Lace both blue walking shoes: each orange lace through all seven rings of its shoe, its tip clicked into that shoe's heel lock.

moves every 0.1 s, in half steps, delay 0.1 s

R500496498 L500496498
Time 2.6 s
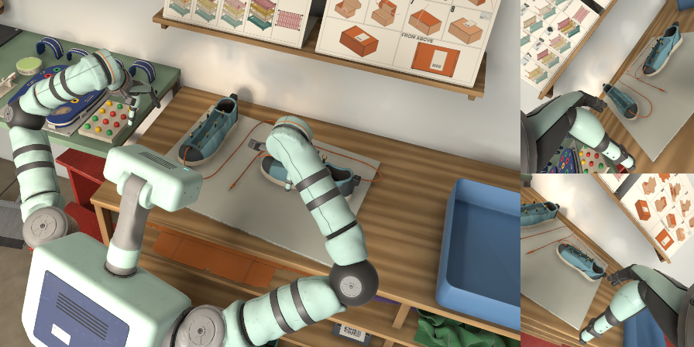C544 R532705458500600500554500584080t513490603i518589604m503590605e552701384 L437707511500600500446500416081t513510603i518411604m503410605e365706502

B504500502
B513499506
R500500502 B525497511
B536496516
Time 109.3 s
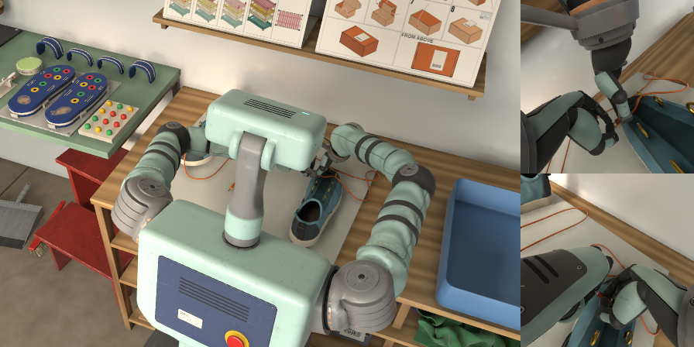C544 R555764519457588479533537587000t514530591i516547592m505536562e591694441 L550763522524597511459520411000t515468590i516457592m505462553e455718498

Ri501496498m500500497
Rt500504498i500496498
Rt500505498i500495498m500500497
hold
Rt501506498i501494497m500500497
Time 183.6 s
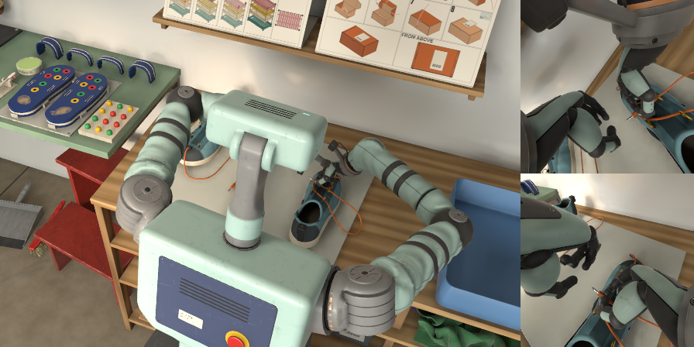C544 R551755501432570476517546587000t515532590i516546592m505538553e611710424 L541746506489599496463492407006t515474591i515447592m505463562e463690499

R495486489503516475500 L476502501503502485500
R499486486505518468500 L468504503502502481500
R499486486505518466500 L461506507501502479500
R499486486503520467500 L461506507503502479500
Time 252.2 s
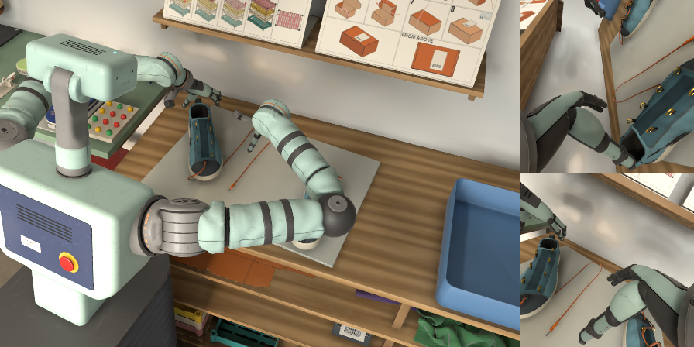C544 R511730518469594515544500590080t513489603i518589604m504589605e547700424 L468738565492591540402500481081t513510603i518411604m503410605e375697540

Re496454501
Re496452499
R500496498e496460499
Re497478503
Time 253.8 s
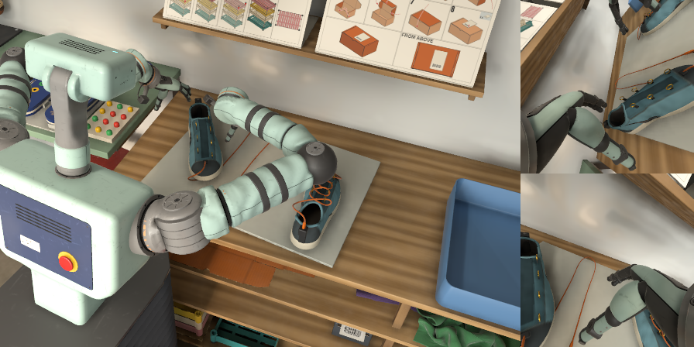C544 R498736532481597518574502567080t513489603i518589604m504590605e538687449 L445735561499598521411508455081t513510603i518411604m503410605e353694539

R454514543495534495500 L419488485480474486500
R454514543495536495500 L419488485480474486500
R453516545495534495500 L421490485480474486500
R453516545495534495500 L421490485480474486500
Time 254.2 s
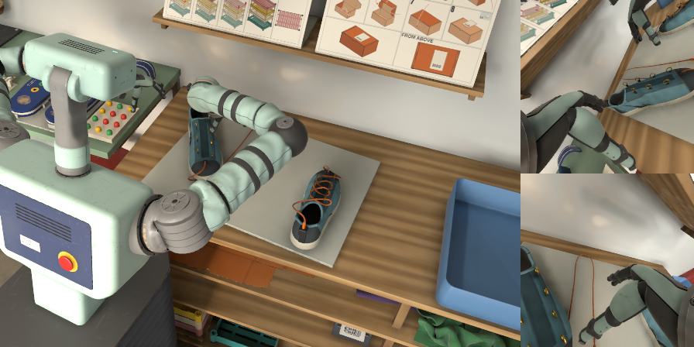C544 R488740543489598517589503545080t513489603i518589604m504590605e524686467 L428734558507600507423510437081t513510603i518411604m503410605e334691533

R451516548497532495500 L421488487480474486500
R450518550497530495500 L421488485480474486500
R453518547497522497500 L421490485480474486500
R456516543500514498500 L423488486480476486500
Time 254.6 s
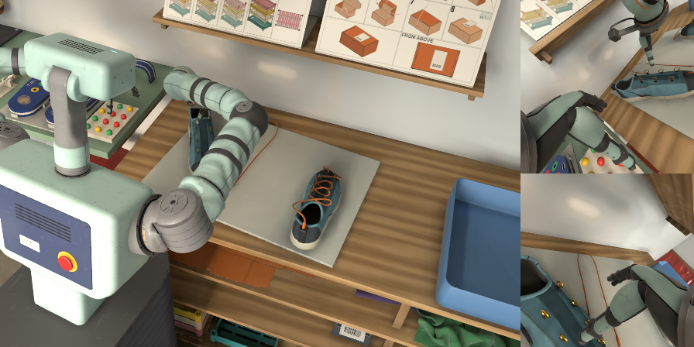C544 R477745554496599514597500523080t513489603i518589604m504590605e503687482 L410732555518598495439507421081t513510603i518411604m503410605e318685521

R461516537500508500500 L429488485483476487500
R465514535502504500500 L437490485485478489500
R474512528 L455492490488484492500
R484508518 L472496494493492495500
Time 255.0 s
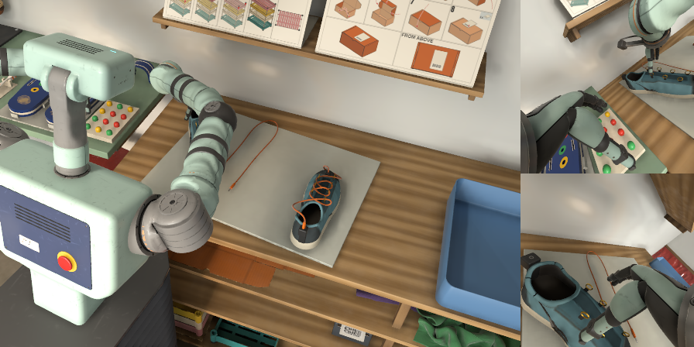C544 R468749563498599513599500517080t513489603i518589604m504590605e485693488 L395730552529595487454502411081t513510603i518411604m503410605e306677505

R494502508 L487496497496496499500
L497496497
hold
hold
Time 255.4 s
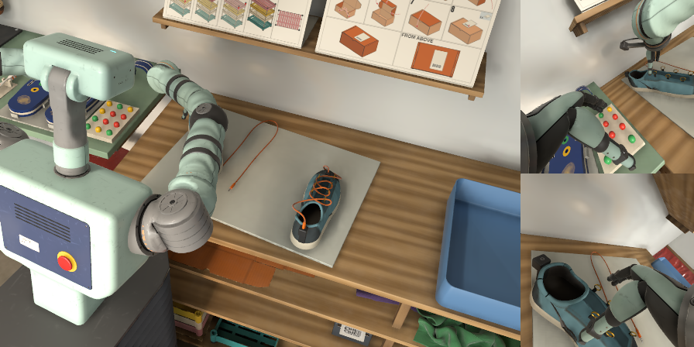C544 R467750565498599514599500517080t513489603i518589604m504590605e480696489 L392730552531594485457500410081t513510603i518411604m503410605e305675501

hold
hold
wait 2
R503496495 L505498497
hold
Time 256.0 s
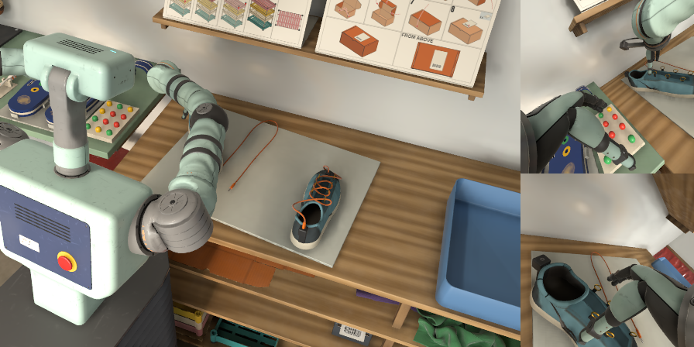C544 R467750565498599514598500517080t513489603i518589604m504590605e480695489 L393730552531594485457500410081t513510603i518411604m503410605e305675501

hold
hold
R501512496
R501528496
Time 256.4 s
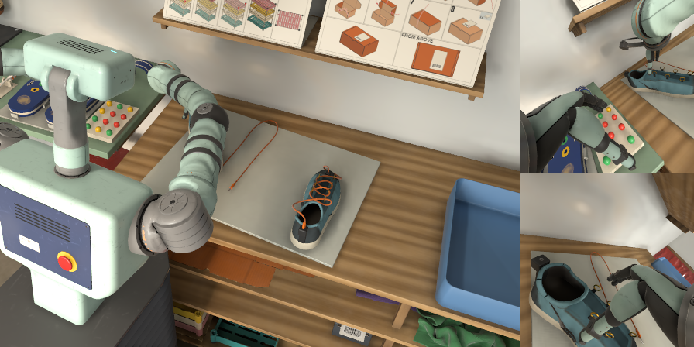C544 R467750565498599514598500517080t513489603i518589604m504590605e480695489 L393730552531594485456500410081t513510603i518411604m503410605e305676502

R501534496
R501536496
R501536496
R501536496
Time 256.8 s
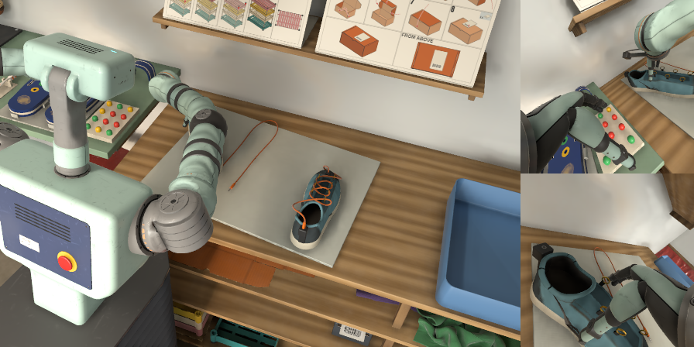C544 R467759565498599514599500517080t513489603i518589604m504590605e479700489 L393730552531594485456500410081t513510603i518411604m503410605e305676502

R501528496
R501522496
R499510496
hold
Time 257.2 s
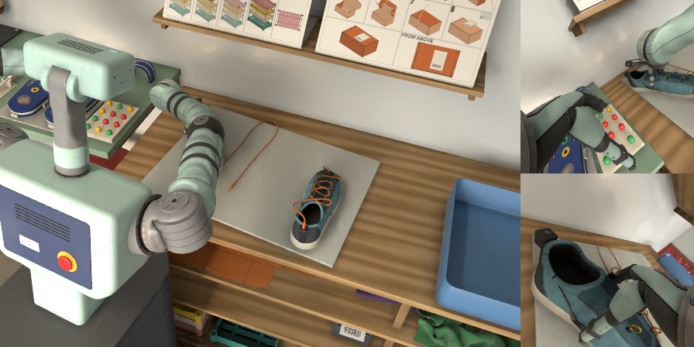C544 R467765565498599514598500517080t513489603i518589604m504590605e478705489 L393730552531594485456500410081t513510603i518411604m503410605e305676502

hold
Rt500503501m500496500
Rt500505501m500494500
Rm500494500
Rt500505500m500500501
R501496496t500506500
Rt500506500
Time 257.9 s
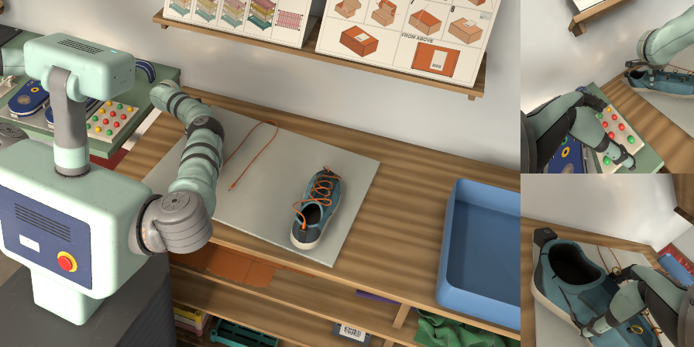C544 R467765565498599514598500517080t513496604i518589604m504588605e477705489 L393730552531594485456500410081t513510603i518411604m503410605e305676502

Rt499506500
Rt499506500m500501500
Rt500502500
Rt500511500i500493502m500496500
Rt501521499i500486503m500492500
Rt501529497i500481504m500489501
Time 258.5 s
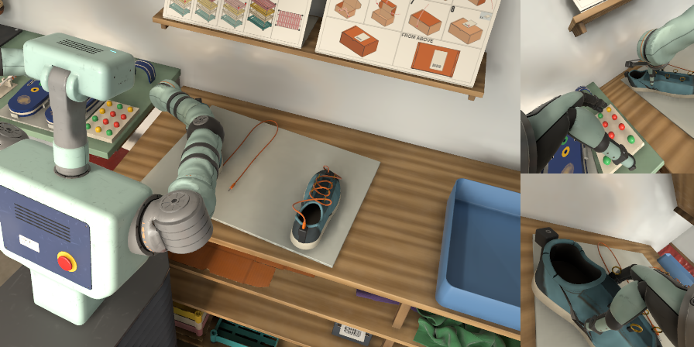C544 R467765565498599514599500517073t513502604i518588605m504589605e477705489 L393730552531594485456500410081t513510603i518411604m503410605e305676502

hold
Rt501533494i499478501m500484500
hold
Rt502533493
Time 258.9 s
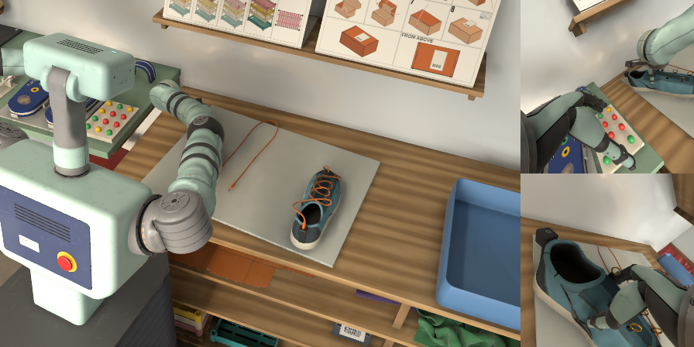C544 R467765565498599514599500517066t513505605i518583606m504585606e477705489 L393730552531594485456500410081t513510603i518411604m503410605e305676502

hold
R501494496
R501478496
R501458496500498500500
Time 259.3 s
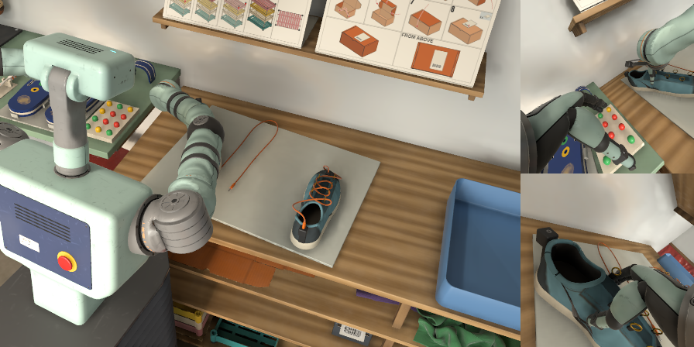C544 R467765565498599514598500517063t513507604i517582605m504583605e477705489 L393730552531594485456500410081t513510603i518411604m503410605e305676502

R503446493500490500500
R503444487500482500500
R504460483500472500500
R504480483498466500500e551480491
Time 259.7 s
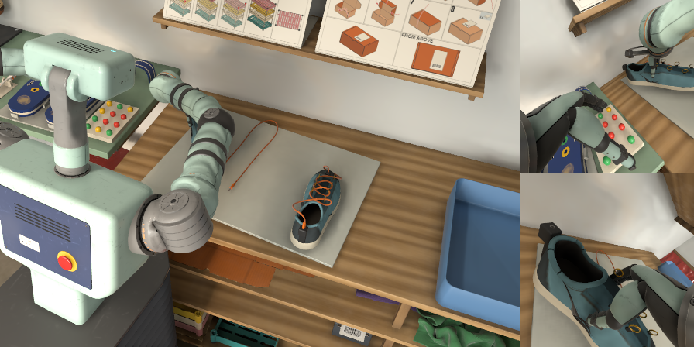C544 R467755564497599514596499527063t513507604i517582605m503583606e484699489 L393730552531594485456500410081t513510603i518411604m503410605e305676502

R504492483498464500500e549488489
R505494485498464500500
R506494482498462500500
R506496480500462500500
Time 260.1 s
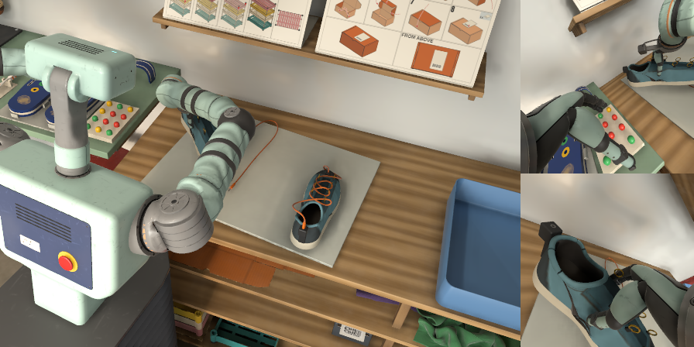C544 R468754561493599512585500553063t514507604i517582605m503583606e496695486 L393730552531594485456500410081t513510603i518411604m503410605e305676502

R504494483500464500500
R505496485498464500500
R505496485498462500500t501531494i500481501
R504494483500462500500
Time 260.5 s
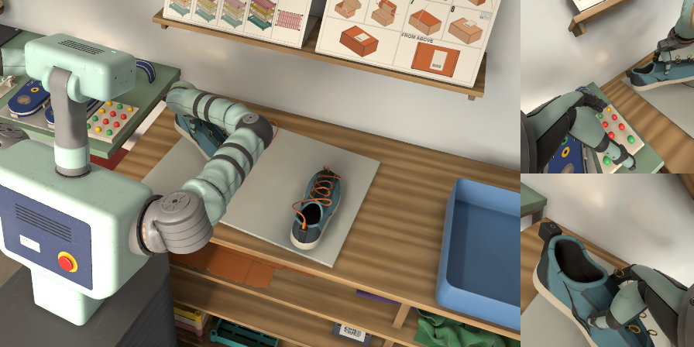C544 R469754558490599509566500575063t513507604i517582605m503583606e506696482 L393730552531594485456500410081t513510603i518411604m503410605e305676502

R504494483500464500500
R504496483500464500500
R504496483498464502500
R502494483498464500500e525502482
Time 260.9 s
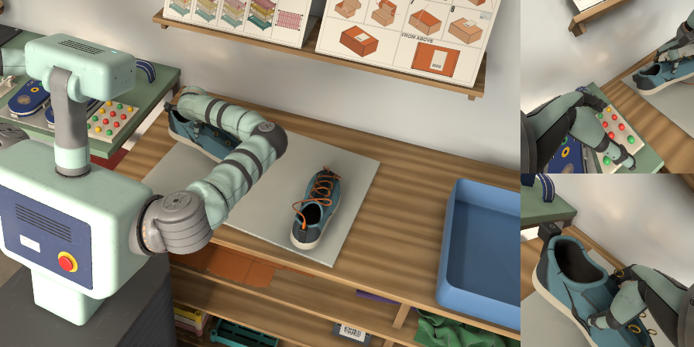C544 R469754554488599506542500591063t513507604i518582605m504583606e515698477 L393730552531594485456500410081t513510603i518411604m503410605e305676502

R500494484500462500500e523502483
R501494485500462500500e521506483
R498496484500464500500e517508486
R498496484500464500500e515508486
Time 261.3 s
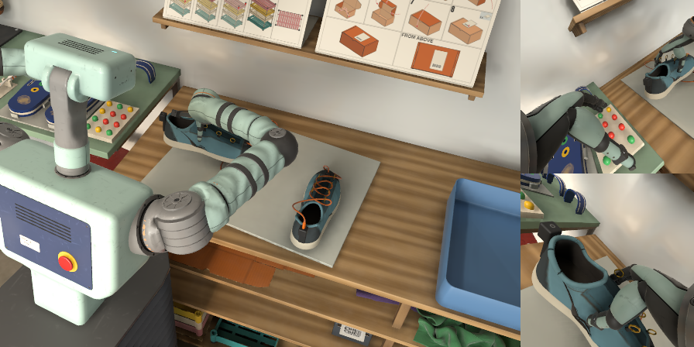C544 R469754552487599502515500599063t513507604i518582605m504583606e520699472 L393730552531594485456500410081t513510603i518411604m503410605e305676502

R499494486500462500500e514508489
R496494484500462500500e510508492
R496494484500464500500e508508492
R495494485500464500500e505508495
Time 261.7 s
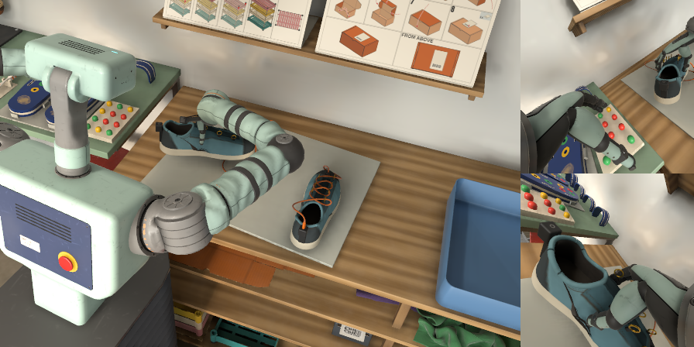C544 R469754549487599498486500599063t513507604i518582605m504583606e524700469 L393730552531594485456500410081t513510603i518411604m503410605e305676502

R493494485500462500500e502510498
R491496486500462500500
R491494486500462500500
R491494486500462500500
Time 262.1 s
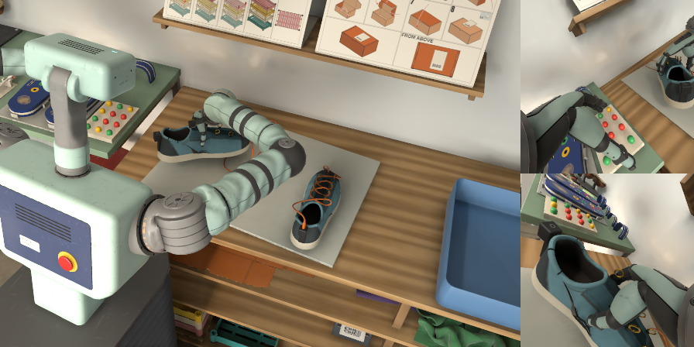C544 R467754546487599494459500591063t513507604i518582605m504583606e525702468 L393730552531594485456500410081t513510603i518411604m503410605e305676502

R491496486500464500500
R489494486500464500500
R489494486500462500500
R488496484500462500500
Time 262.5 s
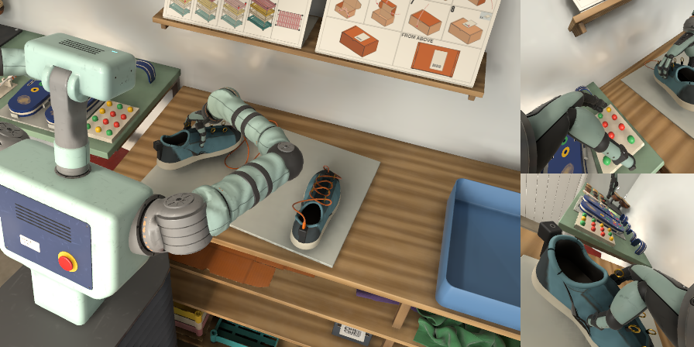C544 R464754543489599491435500576063t513507604i518582605m504583606e524706468 L393730552531594485456500410081t513510603i518411604m503410605e305676502

R489496486500462500500
R489496486500464500500
R491506486502468500500
R492516490502472500500
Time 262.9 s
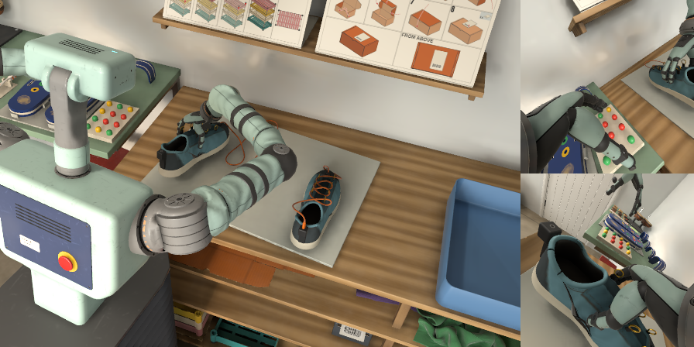C544 R462755541492599488416500554063t513507604i518582605m504583606e521709471 L393730552531594485456500410081t513510603i518411604m503410605e305676502

R496520491500482500500
R496520493500490500500
R499520496
R500520498
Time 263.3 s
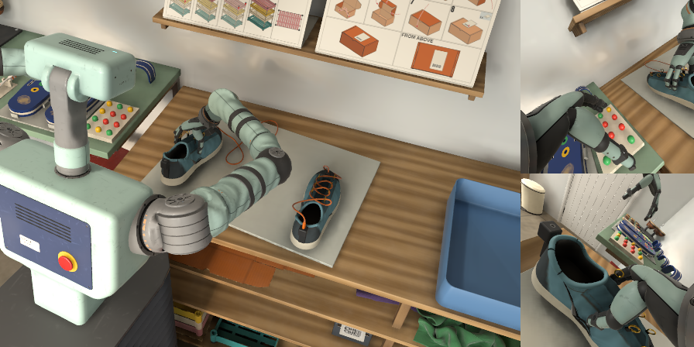C544 R461760539494599487410500543063t513507604i518582605m504583606e518713472 L393730552531594485456500410081t513510603i518411604m503410605e305676502

R502518498t503531494i499483501
R501514496
R502506498
R502500498
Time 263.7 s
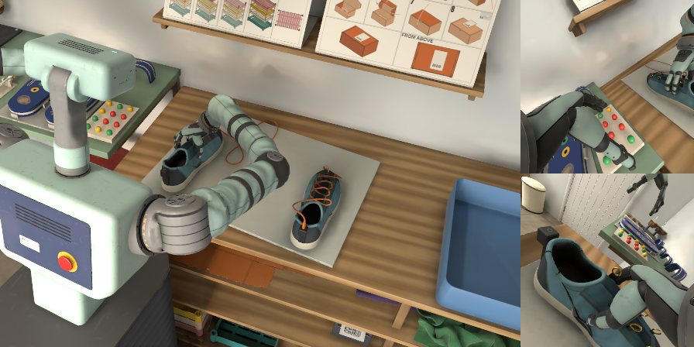C544 R461765539494599487410500544063t514507604i517582605m504583605e517716472 L393730552531594485456500410081t513510603i518411604m503410605e305676502

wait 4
R502498498t500516498i500491501m500493500
Rt500499500i500499500m500499500
Ri500501500m500501500
Rt500499500i500501500m500501500
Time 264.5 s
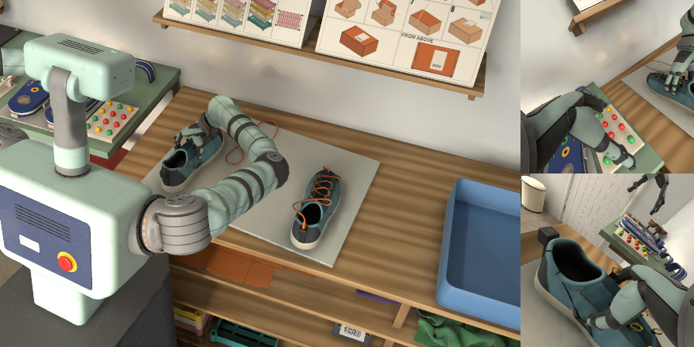C544 R461765540494599488410500544066t514505604i517584605m503585605e517717472 L393730552531594485456500410081t513510603i518411604m503410605e305676502

Rt500499500i500501501m500502501
Rt500499499i500502500m500502500
Rt500491499i500504499m500503500
Rt499481497m500503500
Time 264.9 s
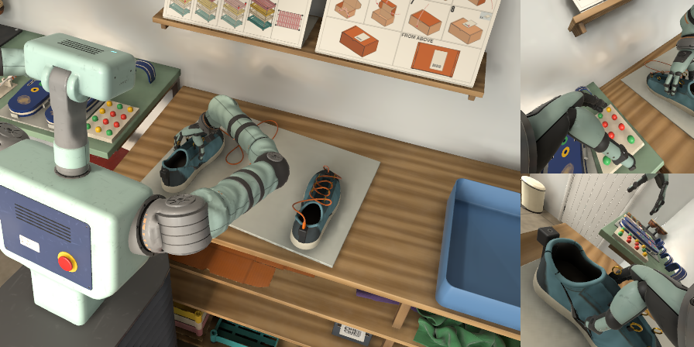C544 R461765540494599488410500544072t514503604i517587605m503588605e517717472 L393730552531594485456500410081t513510603i518411604m503410605e305676502

Rt499485498m500502500
Rt499493499
Rt500500501i500500501
Rt500502501m500499500
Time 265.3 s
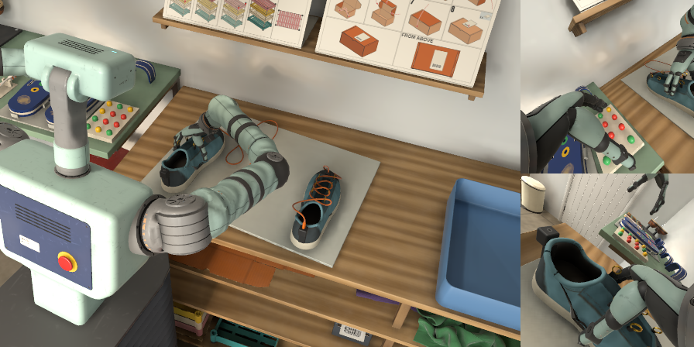C544 R461765540494599488410500544080t513487602i517590604m503590605e517717472 L393730552531594485456500410081t513510603i518411604m503410605e305676502

hold
hold
R501486496
R501466496
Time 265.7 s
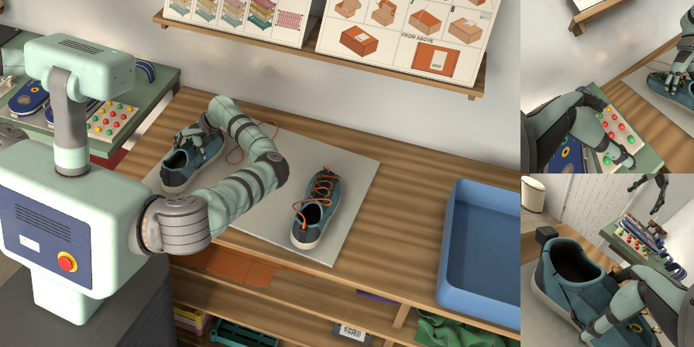C544 R461765540494599487410500544080t513489603i517588604m503589605e517717472 L393730552531594485456500410081t513510603i518411604m503410605e305676502

R502440498
R500416498e504450509
R500408498
R502414498
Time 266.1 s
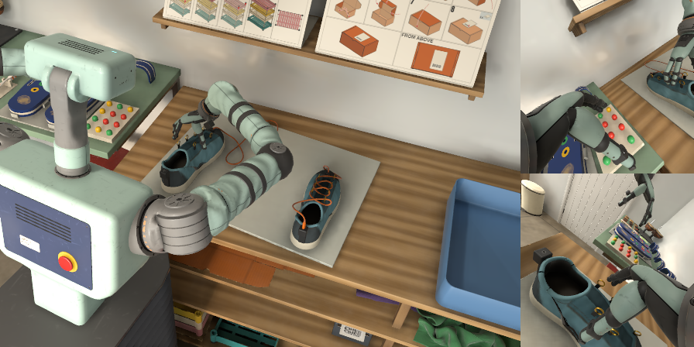C544 R461751540494599488410500544080t513489603i517588605m503589605e519710472 L393730552531594485456500410081t513510603i518411604m503410605e305676502

R501432496
R501454496
R500474498
R500488498
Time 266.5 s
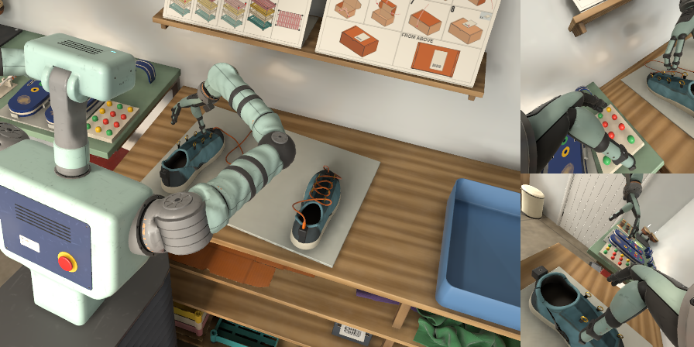C544 R461738539494599488410500544080t513489603i517588605m503589605e519701473 L393730552531594485456500410081t513510603i518411604m503410605e305676502

hold
hold
hold
hold
hold
hold
hold
hold
R502496498
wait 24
Rm500499500
Ri499501499m500484499
Ri497501499m500460486
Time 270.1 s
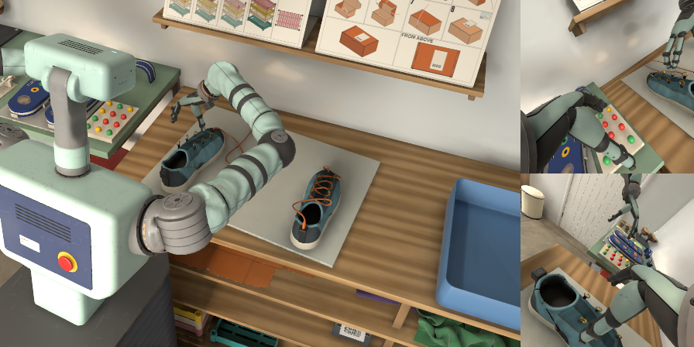C544 R461738540494599488410500544080t513489603i517588605m503588605e519701473 L393730552531594485456500410081t513510603i518411604m503410605e305676502

Ri496501499m501452466
Rm502466461
Rm502486472
Rm501497488
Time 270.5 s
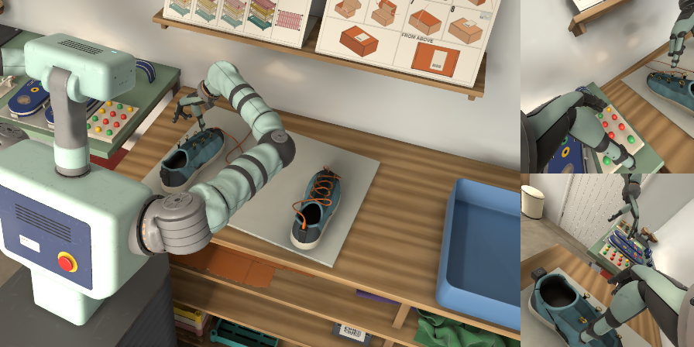C544 R461738540494599488410500544059t513489603i513585605m505538570e519701473 L393730552531594485456500410081t513510603i518411604m503410605e305676502

Rm500499495
hold
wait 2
Li499500500m500506500
Li498500500m500526496
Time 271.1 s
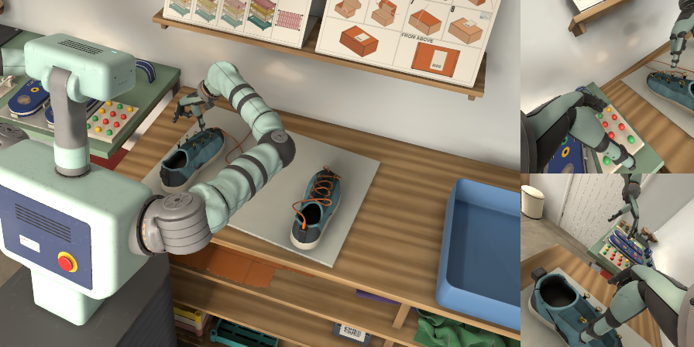C544 R461738540494599488410500544059t513489603i513585605m505536562e519701473 L393730552531594485456500410081t513510603i518411604m503410605e305676502

Li496500500m501546479
Li496500500m502544465
Lm502526463
hold
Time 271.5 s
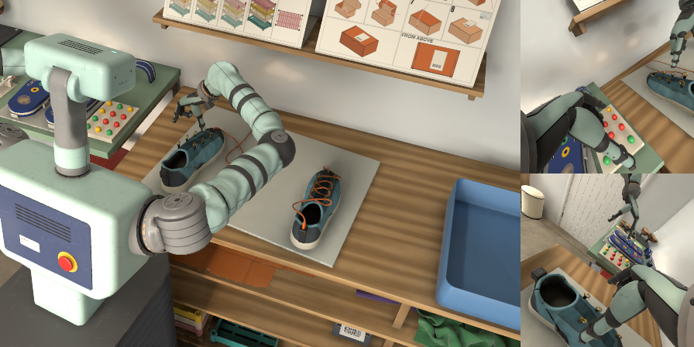C544 R461738540494599488410500544059t513489603i513585605m505536562e519701473 L393730552531594485456500410063t513510603i514410604m504459579e305676502

hold
Lm500501496
hold
Lm500500499
hold
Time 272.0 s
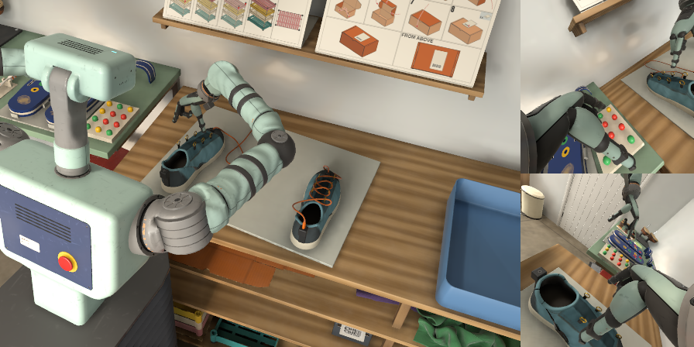C544 R461738540494599488410500544059t513489603i513586605m505536562e519701473 L393730552531594485456500410061t513510603i513411604m505463562e305676502

Rt500506501i500498500 Lt500499501i500502501
R510498492500502500500t500510499i500493497 L509498502t500493501i500507501
R522500487498504500500t500513495i500489491 L520502508t500490499i500511497
R533502484497508503500t500513488i500491489 L529504512t500488494i500511493
R539504481497510503500t500511488i500491488 L534506515500500498500t500491494i500512487
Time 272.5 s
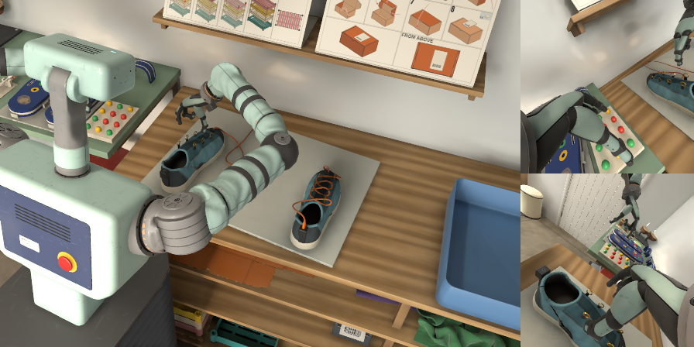C544 R464738538493599487411500546041t513502601i513574601m505536562e521701471 L396731553531594485456500410049t513504603i513421603m505463562e306677504

R546504475497512503500t500511491i500490493 L541508517t500495495i500511490
R551504472497514503500t500510496i500490496 L546510521t497501492i501510494
R557506471497514503500t501510499i501491499 L550510524t499503490i501510498
R561508470495514503500t501511500i501489500 L555510527500502498500t499500488i501510500e545532553
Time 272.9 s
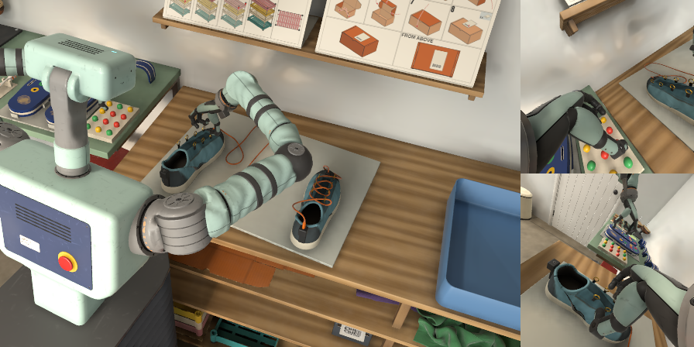C544 R474740533490598485416499554022t513515591i514563591m505536562e528702464 L405734558532594484456500410030t514492601i514435592m505463562e311683514

R559512470495514503500i501495500 L555512527t500494492i501511500e548528551
R555520471497514503500i501495500e527504463 L555512527t501490495i501505500
R548530475496512501500t500504500i500496500 L555512527t501491497i501505499
R540540479496510501500t499496499i500496499 L555512527502500498500t501490499
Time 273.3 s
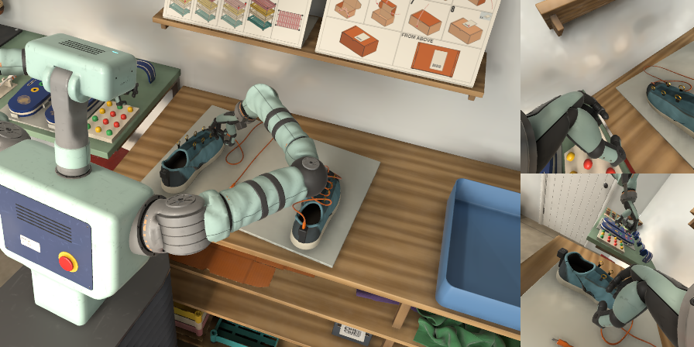C544 R486744527486598484422499563008t514524591i515555592m505536562e536703454 L418737564532593483455499411019t514486591i515445592m505463562e321689524

R531552483497508503500t500496500i500499500 L555516527t501491500i500502500
R522556489t501501500i500499500 L553518527t500492500
R515560493500502500500t501503500 L551518525t499500499i500504499
R507560494 L548520524502500498500i500501500
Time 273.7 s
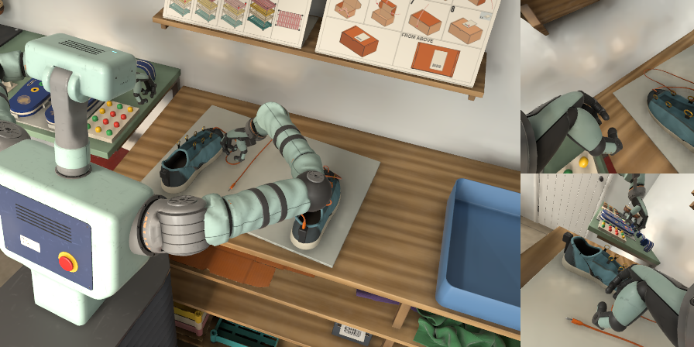C544 R493756524484597482425500567008t514523591i515553592m505536562e539708448 L430741571533593483455499411008t514476591i515447592m505463562e333695532

R505554493500502498500t500505497i501494497m500500499 L539524518t501498500
R503546495t500500499i500499500m500501500 L527526512t501497500i500498500
R503536495t500501499i500498499 L521524510t501496500
R501528496t500499501i499503501m500500501 L516520507t500498499i500503499
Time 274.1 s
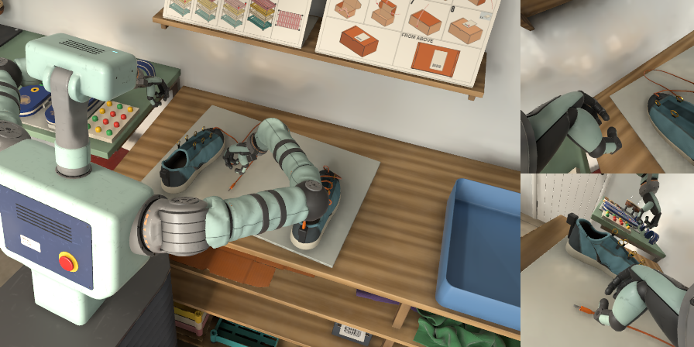C544 R494768523484597482426500567004t515527589i515550591m505537562e538715447 L438747575533593483455500411007t515475590i515448591m505463562e341701536

R502522498t500500501 L511514504500500500500t500501500i500500501
R502516498 L507510503t500498499i500502499
R500506498 L504506501t500499500i500499500
R498500498
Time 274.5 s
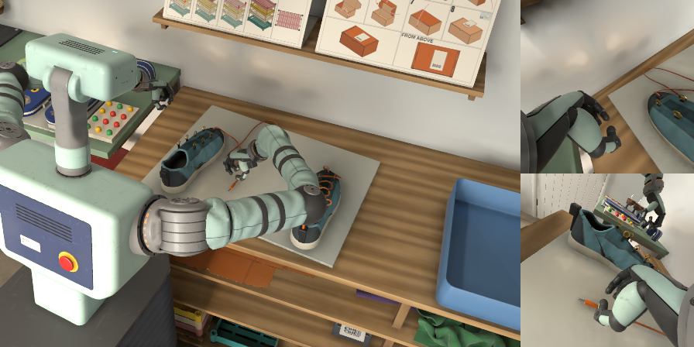C544 R495773523484597482426500568005t515526590i515552591m505536562e537719447 L441751576533593483455500411005t515474590i515449591m505463562e345704537

Lt500500501
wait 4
R498498498
L498496498
hold
hold
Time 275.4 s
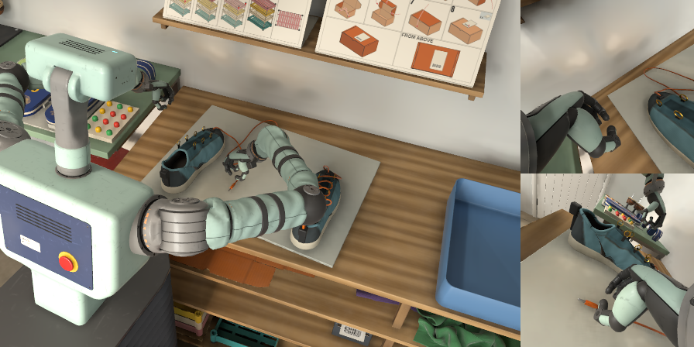C544 R494774523484597482426500568005t515526590i515552591m505536562e537719447 L441751576533593483455500411005t515473591i515448591m505463562e345704537

R499502494500486502500
R498508490500472502500
R497514488500470500500
R497516488500474500500
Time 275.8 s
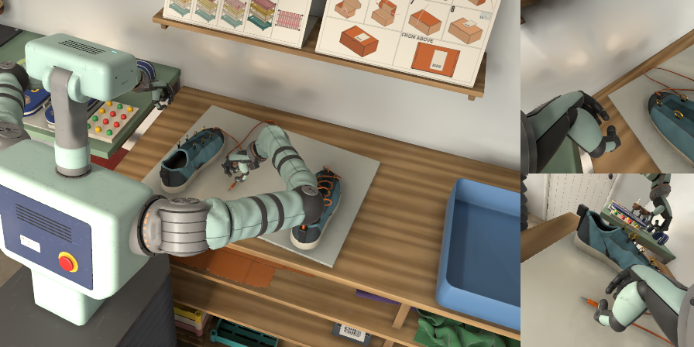C544 R494775522485597481420500559005t515526590i515552591m505536562e536720449 L441751576533593483455500411005t515473591i515448591m505463562e345704537

R498516492500484500500
R497514497500494498500
R499514496
R500512498
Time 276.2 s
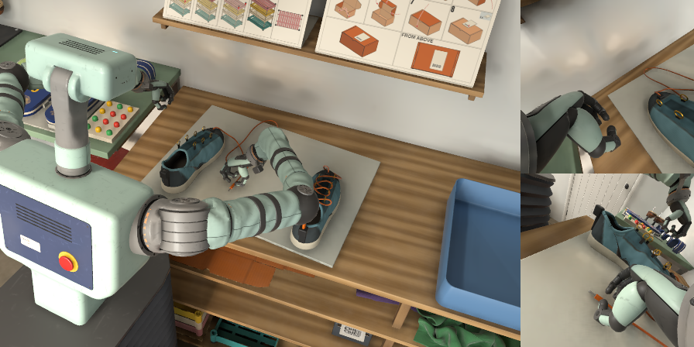C544 R494779521488597479413500549005t515526590i515552591m505536562e533723451 L441751576533593483455500411005t515473591i515448591m505463562e345704537

R500506498
hold
hold
Rt500503500i500498500
Rt500505500i500496500
